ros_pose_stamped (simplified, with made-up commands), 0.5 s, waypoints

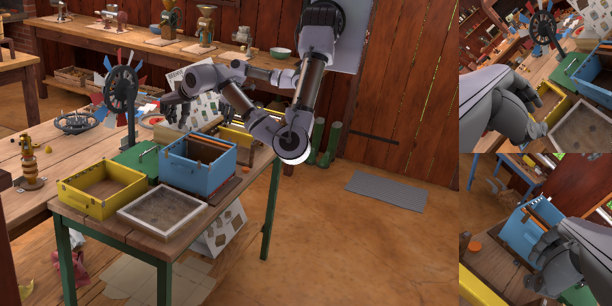R 423 -273 201, 0 11 -99, 0 99 11, 21, tips 15 29 124, 22 65 125, 5 65 125, -11 40 66, -27 37 60. L 431 300 407, 8 -5 -100, -87 48 -9, 23, tips 15 -28 124, 22 -66 125, 5 -66 125, -11 -40 66, -27 -38 59. Base. Camera -88 1467 962, 25 -86 -46, -95 -31 8
right_pose: {position: {x: 0.4228, y: -0.2726, z: 0.2008}, orientation: {x: -0.002, y: 0.999, z: 0.054, w: 0.002}}
right_gripper: {position: 0.0212}
right_thumb: {thumb_x: 0.0151, thumb_y: 0.0287, thumb_z: 0.1240}
right_index: {index_x: 0.0220, index_y: 0.0646, index_z: 0.1249}
right_middle: {middle_x: 0.0050, middle_y: 0.0650, middle_z: 0.1251}
right_ring: {ring_x: -0.0113, ring_y: 0.0398, ring_z: 0.0659}
right_little: {little_x: -0.0270, little_y: 0.0373, little_z: 0.0599}
left_pose: {position: {x: 0.4312, y: 0.2999, z: 0.4068}, orientation: {x: -0.507, y: 0.861, z: -0.042, w: 0.023}}
left_gripper: {position: 0.0227}
left_thumb: {thumb_x: 0.0145, thumb_y: -0.0281, thumb_z: 0.1242}
left_index: {index_x: 0.0222, index_y: -0.0660, index_z: 0.1249}
left_middle: {middle_x: 0.0050, middle_y: -0.0657, middle_z: 0.1249}
left_ring: {ring_x: -0.0113, ring_y: -0.0398, ring_z: 0.0658}
left_little: {little_x: -0.0271, little_y: -0.0379, little_z: 0.0590}
base: {forward: 0.0000, left: 0.0000, turn_left: 0.000}

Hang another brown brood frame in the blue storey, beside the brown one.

right_pose: {position: {x: 0.4231, y: -0.2737, z: 0.2011}, orientation: {x: 0.005, y: 0.998, z: 0.056, w: -0.001}}
right_gripper: {position: 0.0205}
right_thumb: {thumb_x: 0.0152, thumb_y: 0.0285, thumb_z: 0.1241}
right_index: {index_x: 0.0222, index_y: 0.0647, index_z: 0.1250}
right_ring: {ring_x: -0.0118, ring_y: 0.0400, ring_z: 0.0658}
right_little: {little_x: -0.0267, little_y: 0.0380, little_z: 0.0592}
left_pose: {position: {x: 0.4315, y: 0.2993, z: 0.4069}, orientation: {x: -0.504, y: 0.862, z: -0.045, w: 0.025}}
left_gripper: {position: 0.0231}
left_thumb: {thumb_x: 0.0145, thumb_y: -0.0282, thumb_z: 0.1242}
left_index: {index_x: 0.0219, index_y: -0.0660, index_z: 0.1248}
left_ring: {ring_x: -0.0116, ring_y: -0.0405, ring_z: 0.0652}
left_little: {little_x: -0.0272, little_y: -0.0381, little_z: 0.0588}
base: {forward: -0.0049, left: -0.1087, turn_left: -0.159}
